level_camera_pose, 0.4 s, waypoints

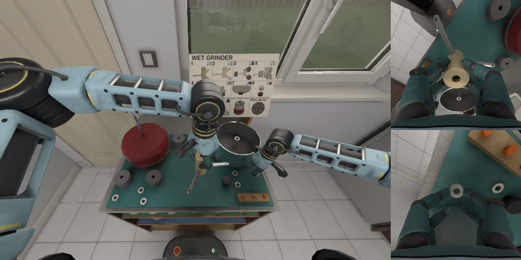R 273 560 278, -2 100 5, -86 0 -50, 22, tips 19 -17 131, 19 21 131, -19 14 130, -19 -14 130. L 21 373 221, -1 100 0, -67 -1 75, 18, tips 19 18 130, 19 -17 130, -19 -16 130, -19 16 130. Base. Camera 1443, 0 73 68, 100 0 0
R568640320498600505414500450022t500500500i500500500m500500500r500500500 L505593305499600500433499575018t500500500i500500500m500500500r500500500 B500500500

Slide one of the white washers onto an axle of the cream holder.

R565624318478597506422486439007t500502500i500496499 L505593305499600500433499575003t498476489i504539474m504537475r504462475
